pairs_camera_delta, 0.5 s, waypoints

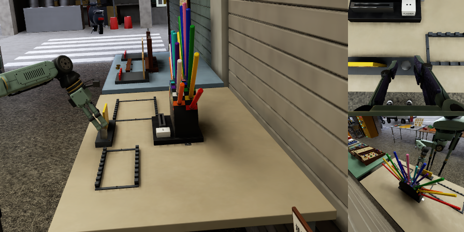R -272 20 1512, 54 79 30, 8 30 -95, 40. Base. Camera 1351, -4 -95 -30

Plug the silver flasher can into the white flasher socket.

position x=+4 y=+35 z=+10 rotation rx=-0.4 ry=+0.1 rz=+0.0 | base forward=+0 left=+0 turn_left=+0.0
